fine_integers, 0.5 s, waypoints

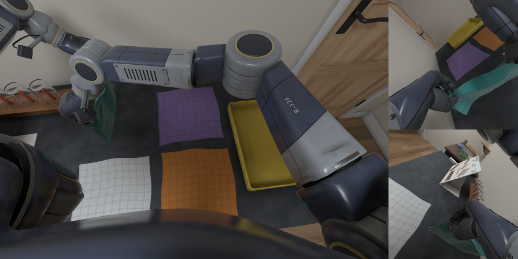R 313 344 186, 0 0 -100, -18 98 0, 0, tips 16 45 122, 21 57 126, 4 54 125, -13 50 122, -28 52 109. L 501 379 185, 0 0 -100, -19 98 0, 0, tips 17 -45 121, 21 -58 125, 4 -60 124, -12 -55 122, -28 -56 109. Base. Head 6 64. Camera 95 9 651, 43 4 -90, 10 -99 0
31293,34350,18612,-2914,31250,37,0,1626,4533,12214,2107,5737,12581,416,5447,12490,-1259,5004,12174,-2755,5230,10916,50090,37928,18461,-2922,31272,56,0,1676,-4456,12118,2137,-5833,12504,376,-5959,12447,-1249,-5526,12203,-2792,-5646,10944,0,0,0,1007,11201

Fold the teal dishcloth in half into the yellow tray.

31313,34366,18726,-2918,31259,26,11,1718,5832,11623,2014,4487,12085,414,5064,12312,-1259,4996,12175,-2747,5226,10917,50108,37931,18645,-2924,31274,44,0,1665,-5389,11696,2068,-4868,12163,396,-5649,12323,-1246,-5572,12189,-2785,-5642,10945,-1,-7,-2,1007,11189
